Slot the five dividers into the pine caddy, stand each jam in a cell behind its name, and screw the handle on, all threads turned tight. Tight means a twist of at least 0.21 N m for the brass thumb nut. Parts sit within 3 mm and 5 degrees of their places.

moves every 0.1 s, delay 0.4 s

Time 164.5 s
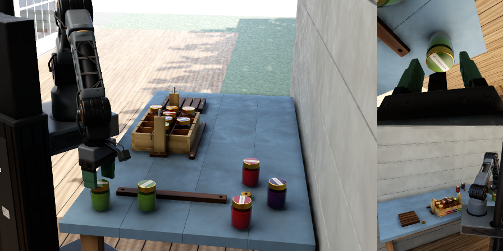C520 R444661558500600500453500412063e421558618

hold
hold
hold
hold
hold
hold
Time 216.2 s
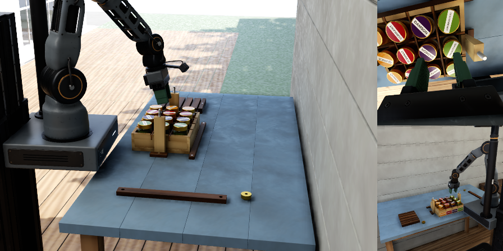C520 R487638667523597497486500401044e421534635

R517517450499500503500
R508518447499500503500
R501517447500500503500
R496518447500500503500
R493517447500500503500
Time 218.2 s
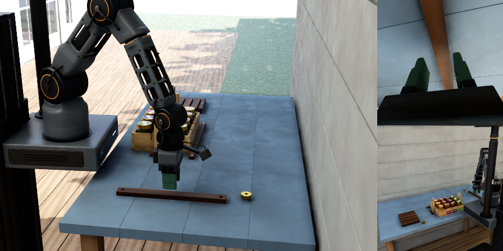C520 R490670574501600500487501401044e450551599

R500509501
R500512501
R500513500
R500514500
R500515500
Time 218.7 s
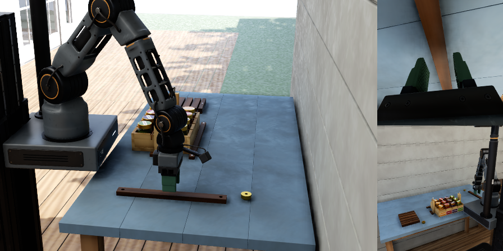C520 R491672574500600500487500401044e451552599

R500510500
hold
hold
R500500500500500500475
hold
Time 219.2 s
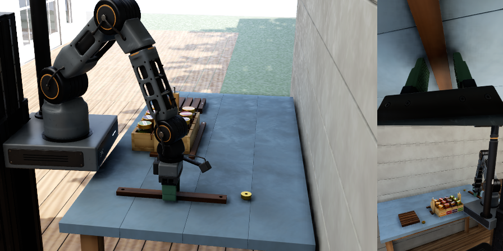C520 R491679574500600500487500401044e455556596

hold
hold
hold
hold
hold
hold
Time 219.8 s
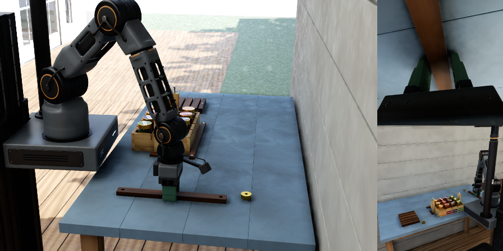C520 R491679574500600500487500401029e455556596

R500489501500499500500
R500478505500496500500
R499469516500490500500
R498467529500485500500
R497466539500483500500
R496469545500482500500
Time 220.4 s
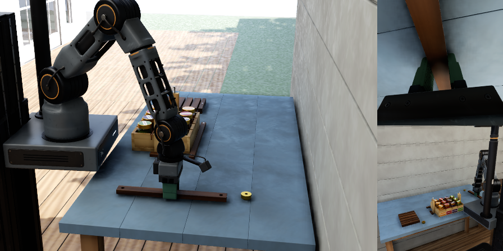C520 R491674574500600500489500401028e452553598

R496472547501481500500
R497474548501481500500
R497475549501481501500
R497476550500481501500
R497477550500481500500
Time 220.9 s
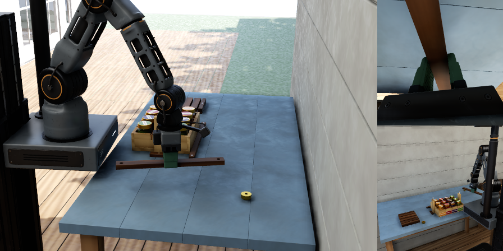C520 R489658594501600499519499402028e441541613

R497478550501481500500
R496478551501481500500
R497478551501481500500
R497478551501481501500
R497479550501482501500
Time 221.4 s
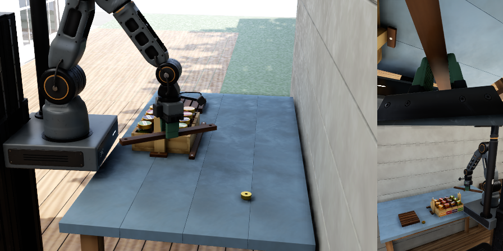C520 R488646620500600499551499414028e429535625

R497480551501482500500
R497480553501481500500
R497482553500481500500
R498485554500481500500
R497489554501481500500
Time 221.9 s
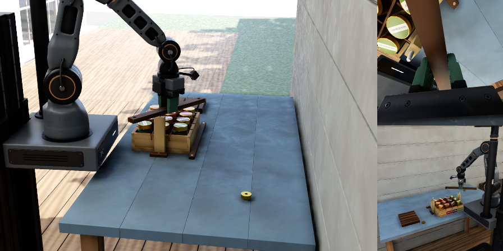C520 R486635646500600499576499435028e421533630

R497494554501481501500
R497505551501482501500
R497515545500483500500
R498522530501486500500
R500523515501489500500
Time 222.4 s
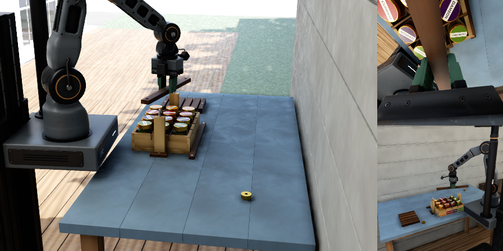C520 R484628673500600499594499465028e422534636

R501516505
R500506501500498500500
hold
hold
hold
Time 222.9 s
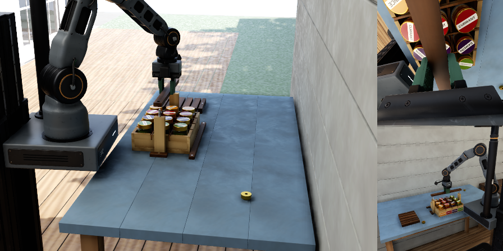C520 R484637687500600500599500486028e430538645

R501501500
R501502500
R501504500
R500504499
R500504499
R500504500
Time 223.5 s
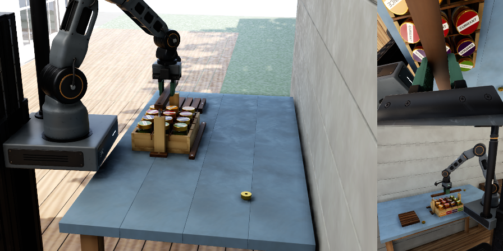C520 R483637687500600500599500486028e430538645

R500503500
hold
hold
hold
R500505500
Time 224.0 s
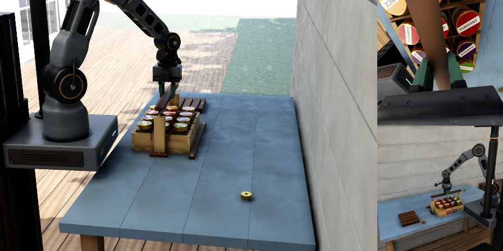C520 R484639687500600500599500486028e431538646

R500511500
R500514500
R500513500500500500516
R500508500
hold
hold
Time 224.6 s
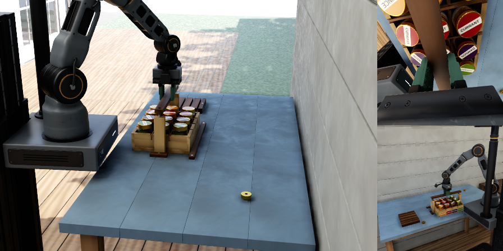C520 R484642687500600500599500486028e433539647

hold
hold
hold
hold
R500489500500499500500
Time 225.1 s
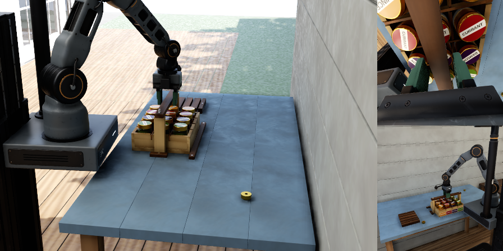C520 R484645687500600500599500486044e434540648

R499479503500496500500
R496474515500490500500
R493476528500484500500
R491483538500481500500
R489490542500480500500
R488497543500480501500
R488499544500480501500
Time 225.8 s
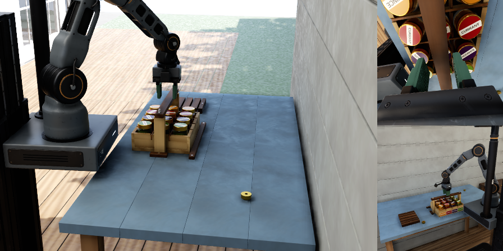C520 R483637691500600500600500496044e430538647

R489501544500480500500
R489502544500480500500
R489504543501481500500
R488504543501481500500
R488506543501480500500
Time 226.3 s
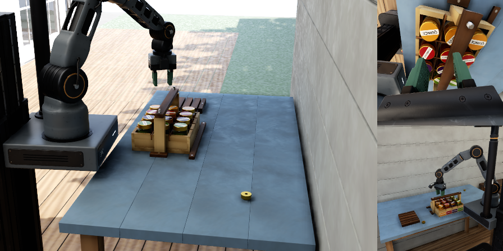C520 R477633713500600499595500532044e431542657

R489509543500480500500
R489513542500480500500
R489518540501480500500
R491524536501481500500
R492530532501481500500
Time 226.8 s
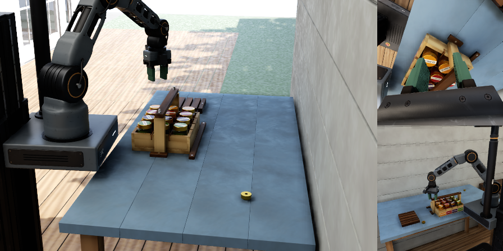C520 R471635735500600499578500563044e433551671

R493535527501480500500
R494539521501480500500
R496541515500481500500
R498542510500481500500
R500538505501484500500
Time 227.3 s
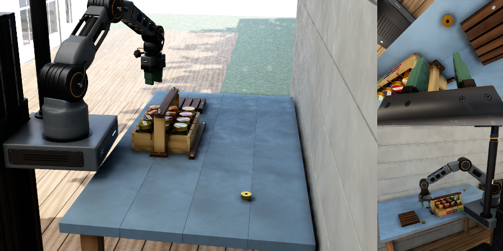C520 R466647755501600499551500586044e434566686

R500530502501487500500
R500516500
R500506500500497500500
hold
hold
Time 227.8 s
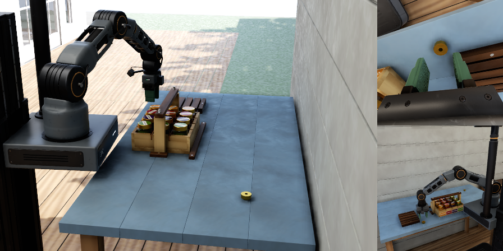C520 R465667761500600500520500598044e436579693

R500503500
R500507500
R500511500
R500512500501499500500
R500514500
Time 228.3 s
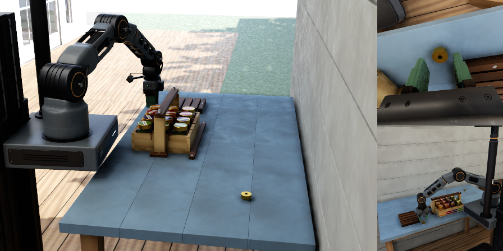C520 R465670761500600499516500599044e436580693

R500515500
R500510500
hold
hold
R500499500500500500477
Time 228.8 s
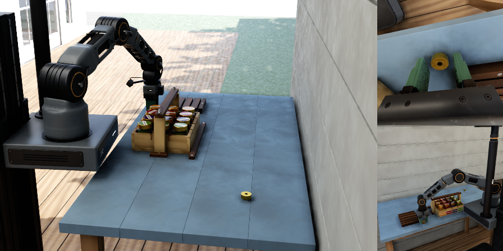C520 R465677761500600500515500599044e436584695

hold
hold
hold
hold
hold
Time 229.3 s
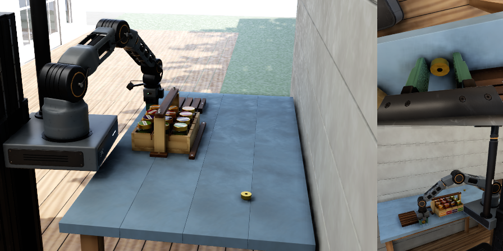C520 R465678761500600500515500599040e437585695

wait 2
R500489499500500500504
R500476498
R501462491500499500500
R503456481500498500500
R505455470500497500500
